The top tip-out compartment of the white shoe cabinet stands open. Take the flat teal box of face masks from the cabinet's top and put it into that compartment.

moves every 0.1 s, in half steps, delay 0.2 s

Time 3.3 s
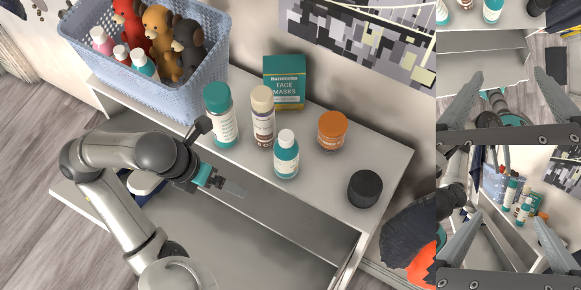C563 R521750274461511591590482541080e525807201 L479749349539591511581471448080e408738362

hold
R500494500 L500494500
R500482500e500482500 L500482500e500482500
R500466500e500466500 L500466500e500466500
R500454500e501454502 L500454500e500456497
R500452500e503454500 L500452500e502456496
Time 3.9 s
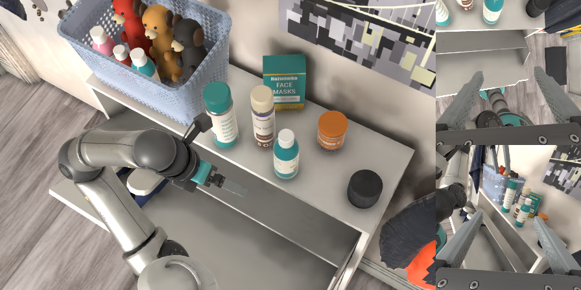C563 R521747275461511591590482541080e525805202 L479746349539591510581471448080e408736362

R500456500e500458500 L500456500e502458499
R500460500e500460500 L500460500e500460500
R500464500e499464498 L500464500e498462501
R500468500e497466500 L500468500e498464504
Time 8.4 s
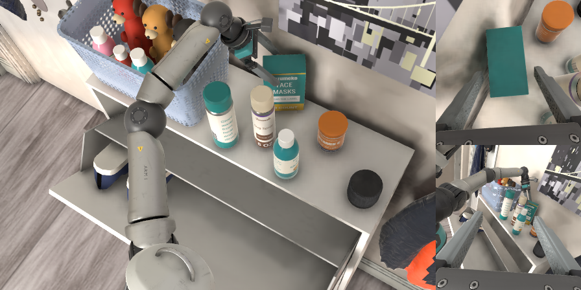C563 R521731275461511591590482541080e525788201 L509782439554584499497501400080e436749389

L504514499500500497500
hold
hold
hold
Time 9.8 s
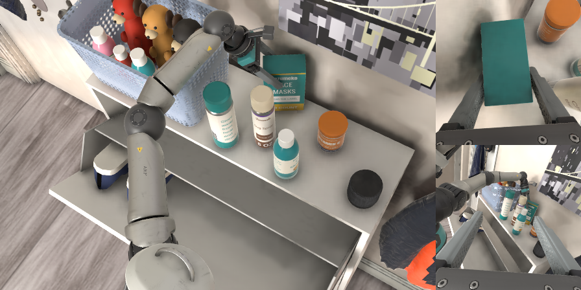C563 R521731275461511591590482541080e525788201 L510787439556583498497500400061e435752389

hold
L500500500500500500497
hold
L500500500500500500497
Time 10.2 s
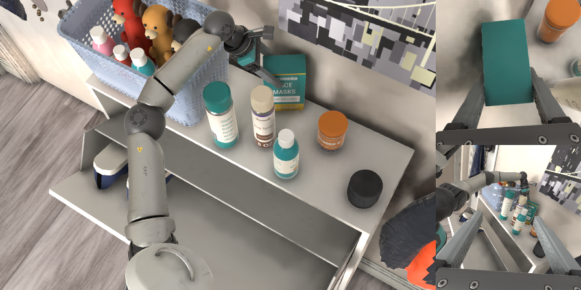C563 R521731275461511591590482541080e525788201 L510787439556583498497500400055e435752389

hold
L500500500500500500497
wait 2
L495486496502506499500
L489468491502514499500
L482446485504522495500
L479430481506528491500
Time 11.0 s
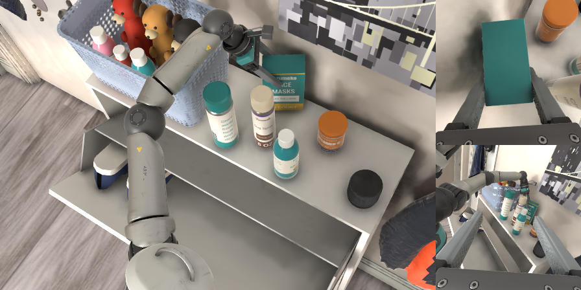C563 R521731275461511591590482541080e525788201 L509785439556583497493501400054e435752389

L481416479508530487500
L487410478510530486500
L502412474512528482500
L515416470512528479500
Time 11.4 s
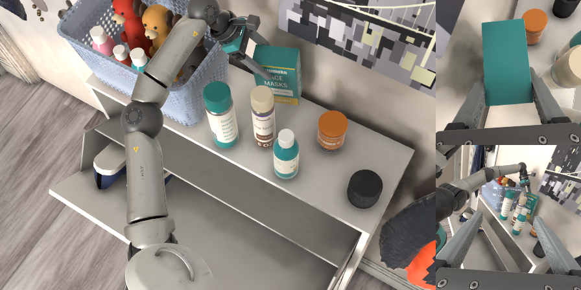C563 R521731275461511591590482541080e525788201 L505769435561579489473507404054e435747388

L531426461511526478500
L544436452509524474500
L556448437507522471500e486520505
L560460421503520473500e481536508
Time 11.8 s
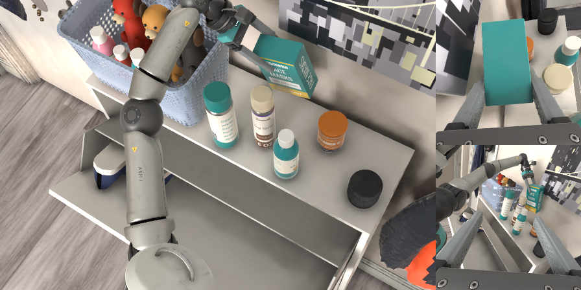C563 R521731275461511591590482541080e525788201 L510751427570570483456522413054e436740386

L556474409498518477500
L548488401495516479500
L534504395493516483500
L524516395492516489500
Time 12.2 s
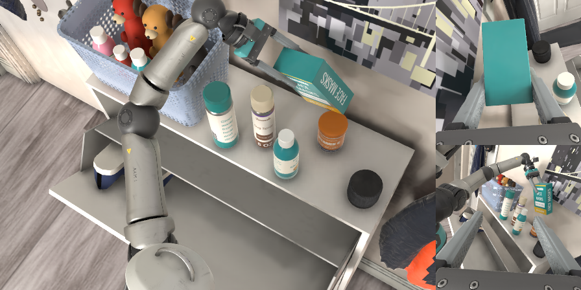C563 R521731275461511591590482541080e525788201 L522744409578556472449532420054e433746388

L515530396491516494500
L505542399490516497500
L495552403492516499500
L487560409493516500500
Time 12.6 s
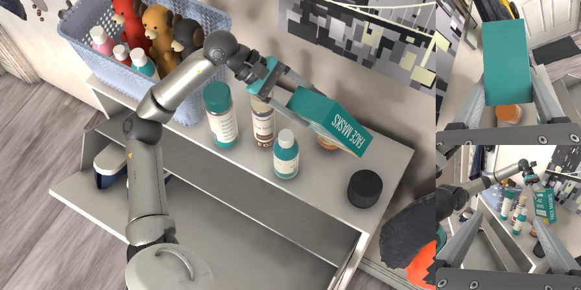C563 R521731275461511591590482541080e525788201 L526749386578549460442531425054e432761390

L479564414492516503500e504586488
L474572421493514505500e495580482
L468578430493510505500e493588473
L465580439495508506500
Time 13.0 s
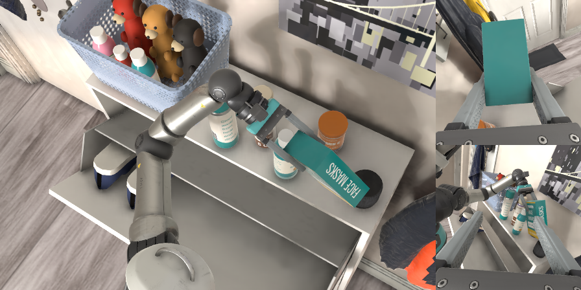C563 R521731275461511591590482541080e525788201 L523763366572547449433526430054e434781389

L462584446496508505500
L461588454496506505500
L460592460499504506500
L460594464500502507500
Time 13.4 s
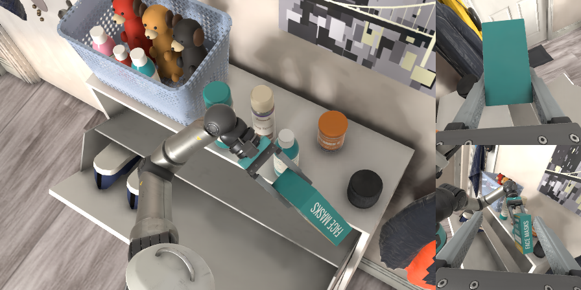C563 R521731275461511591590482541080e525788201 L515781353567548444429522433054e431800381

L461594469
L459594473501502504500
L460596477505500504500
L459598480507496503500
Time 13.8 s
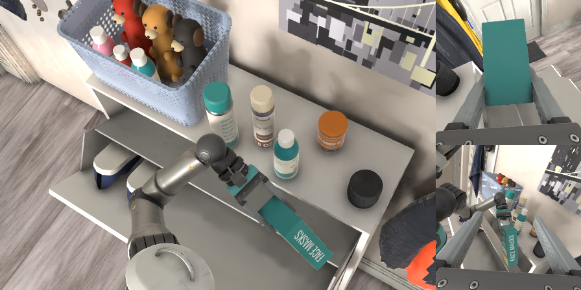C563 R521731275461511591589482541080e525788201 L507802346565550443427519434054e422817366

L460598484508494501500
L464598491513492501500
L468600500516490499500
L471600511520486498500
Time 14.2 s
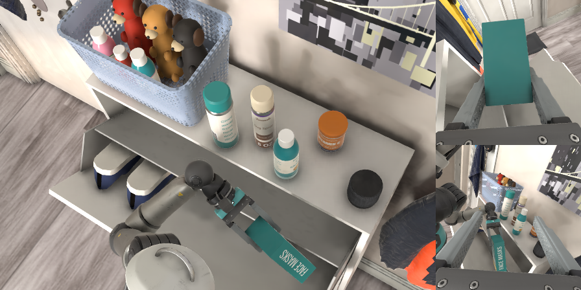C563 R521731274461511591589482541080e525788201 L498824342566554448429522433054e409825346

L474600518525484497500
L477594523527486496500
L485574520522488497500
L490550517516492499500
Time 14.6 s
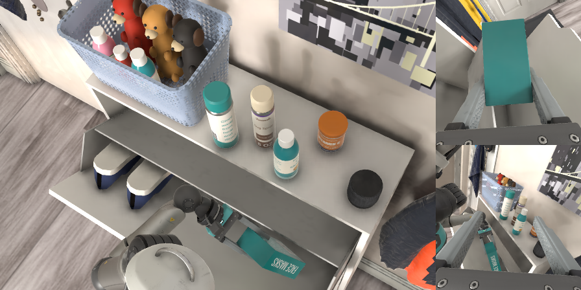C563 R521731274461511591590482541080e525788201 L491849345573560468439537430054e399825319

L495524511509496499500
L498506504
hold
hold
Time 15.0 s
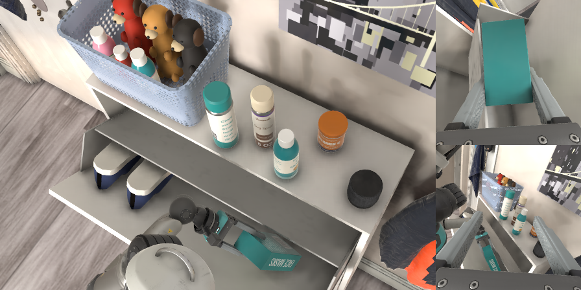C563 R521731275461511591590482541080e525788201 L490856348575562476442543431054e398824314

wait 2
L501512504504498499500
L500526510510494500500
L496540515516490499500e511502456
L494552519523486498500e513500445
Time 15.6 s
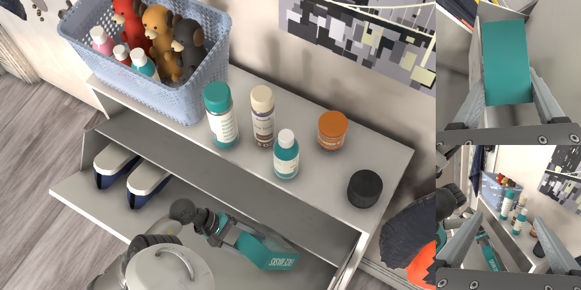C563 R521731275461511591590482541080e525788201 L490858349575562478443544431054e398824313

L494558526527484496500e514498446
L493560532527484496500e512498458
L491560533525486494500e499494478
L489556532524486493500e495494489
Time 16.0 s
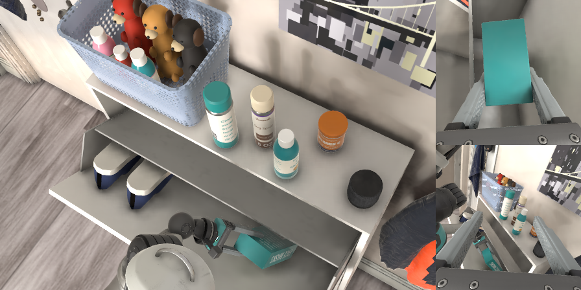C563 R521731274461511591590482541080e525788201 L489869354578563497451557434054e401825303

L487544526519488496500e499496491
L491532519515492497500e499498498
L496524512509494496500e493496505
L494520509508494497500e493496505
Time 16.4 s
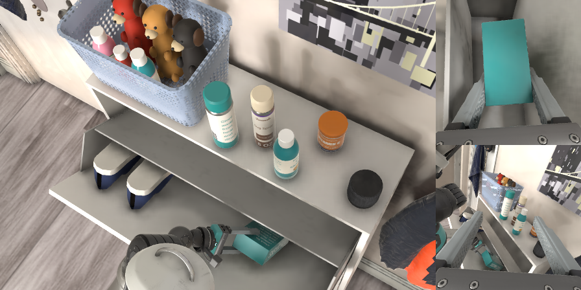C563 R521731274461511591590482541080e525788201 L486881361580558516460570441054e401824299

L496510505e496498501
Le498500501
hold
L500500500
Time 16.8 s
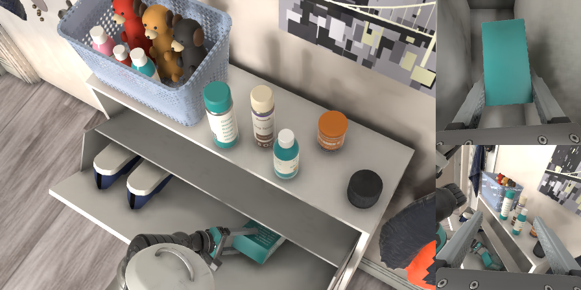C563 R521731275461511591590482541080e525788201 L486884362580557520463573442054e400823300

hold
L498504501
L500508503
L502510503
L502510503
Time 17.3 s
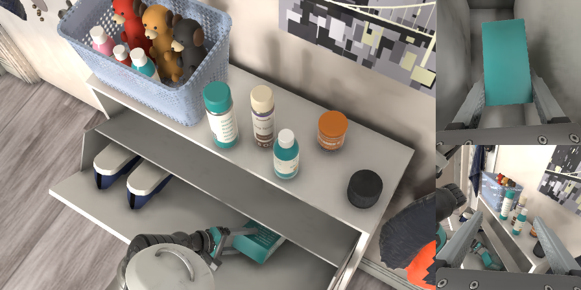C563 R521731275461511591590482541080e525788201 L486884362580557520463573442054e400823300

L503508505
L505506507
L500500500
hold
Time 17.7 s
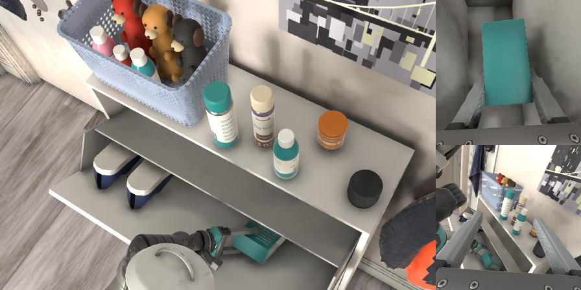C563 R521731274461511591590482541080e525788201 L486887363580557520463573442054e401824302

hold
hold
hold
hold
